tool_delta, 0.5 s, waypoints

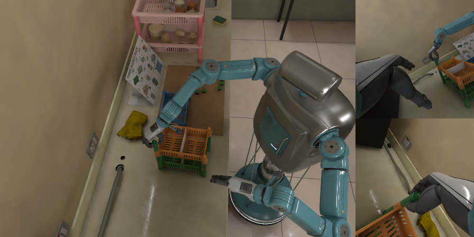R -180 1147 670, 0 100 -2, -95 -1 -32, 27, tips 15 26 124, 21 68 125, 4 68 125. L 127 1023 416, -35 84 41, 89 43 -14, 96, tips 16 13 123, 21 -104 125, 4 -107 125. Base. Camera 1418, -5 81 58, 100 6 0

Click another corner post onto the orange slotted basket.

R500500494500500500509t500495500i500504500m500505500 L500500500t500500500i501499499m500500500 B500500500
